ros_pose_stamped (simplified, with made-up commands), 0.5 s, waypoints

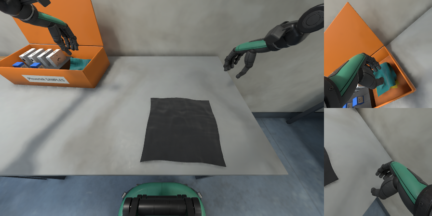R 585 -293 102, -2 -1 -100, 90 43 -2, 42, tips 15 18 124, 21 75 125, 4 75 125, -13 75 121, -28 78 109. L 673 385 149, -1 1 -100, -100 7 1, 26, tips 15 -26 125, 21 -67 125, 4 -67 125, -13 -68 122, -28 -69 109. Base. Head 0 38. Camera 198 0 369, 60 0 -80, 0 -100 0
right_pose: {position: {x: 0.5850, y: -0.2930, z: 0.1016}, orientation: {x: -0.533, y: -0.846, z: 0.008, w: 0.006}}
right_gripper: {position: 0.0419}
right_thumb: {thumb_x: 0.0149, thumb_y: 0.0183, thumb_z: 0.1242}
right_index: {index_x: 0.0212, index_y: 0.0750, index_z: 0.1252}
right_middle: {middle_x: 0.0039, middle_y: 0.0753, middle_z: 0.1251}
right_ring: {ring_x: -0.0128, ring_y: 0.0753, ring_z: 0.1213}
right_little: {little_x: -0.0279, little_y: 0.0776, little_z: 0.1092}
left_pose: {position: {x: 0.6732, y: 0.3854, z: 0.1487}, orientation: {x: -0.681, y: 0.733, z: 0.007, w: 0.001}}
left_gripper: {position: 0.0259}
left_thumb: {thumb_x: 0.0150, thumb_y: -0.0264, thumb_z: 0.1246}
left_index: {index_x: 0.0212, index_y: -0.0674, index_z: 0.1254}
left_middle: {middle_x: 0.0043, middle_y: -0.0671, middle_z: 0.1253}
left_ring: {ring_x: -0.0127, ring_y: -0.0677, ring_z: 0.1221}
left_little: {little_x: -0.0277, little_y: -0.0694, little_z: 0.1095}
base: {forward: 0.0000, left: 0.0000, turn_left: 0.000}
head: {pan: -0.001, tilt: 0.665}

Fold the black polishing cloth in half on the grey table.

right_pose: {position: {x: 0.5688, y: -0.2762, z: 0.0992}, orientation: {x: -0.556, y: -0.831, z: 0.008, w: 0.006}}
right_gripper: {position: 0.0421}
right_thumb: {thumb_x: 0.0149, thumb_y: 0.0181, thumb_z: 0.1242}
right_index: {index_x: 0.0212, index_y: 0.0751, index_z: 0.1252}
right_middle: {middle_x: 0.0039, middle_y: 0.0754, middle_z: 0.1251}
right_ring: {ring_x: -0.0128, ring_y: 0.0763, ring_z: 0.1213}
right_little: {little_x: -0.0279, little_y: 0.0778, little_z: 0.1092}
left_pose: {position: {x: 0.6581, y: 0.3293, z: 0.1500}, orientation: {x: -0.671, y: 0.741, z: 0.007, w: 0.003}}
left_gripper: {position: 0.0288}
left_thumb: {thumb_x: 0.0148, thumb_y: -0.0234, thumb_z: 0.1246}
left_index: {index_x: 0.0212, index_y: -0.0696, index_z: 0.1254}
left_middle: {middle_x: 0.0043, middle_y: -0.0702, middle_z: 0.1254}
left_ring: {ring_x: -0.0127, ring_y: -0.0707, ring_z: 0.1213}
left_little: {little_x: -0.0277, little_y: -0.0716, little_z: 0.1095}
base: {forward: 0.0001, left: 0.0000, turn_left: 0.000}
head: {pan: 0.001, tilt: 0.665}
